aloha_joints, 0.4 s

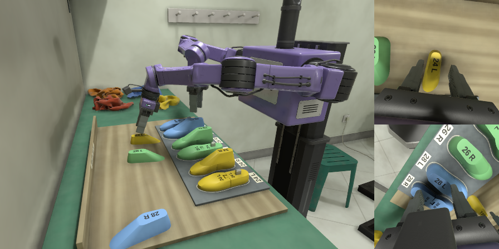R joints 108 45 83 128 -44 -105 -26, 360 -100 956, 0 0 -100, 62 78 0, 57. L joints 97 -4 77 62 -71 -85 -93, 593 -100 897, 33 -4 -94, -11 -99 0, 51. Torso joints 695. Base. Camera 676 737 1249, -29 -88 -38, -95 31 1
[1.690, -0.076, 1.341, 1.084, -1.231, -1.479, -1.618, 0.55, 1.881, 0.779, 1.452, 2.237, -0.761, -1.828, -0.453, 0.61, 0.695, 0.000, 0.000, 0.000]

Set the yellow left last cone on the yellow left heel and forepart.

[1.670, -0.065, 1.313, 1.106, -1.269, -1.438, -1.612, 0.55, 1.881, 0.779, 1.452, 2.237, -0.762, -1.828, -0.454, 0.61, 0.695, 0.000, 0.000, 0.000]
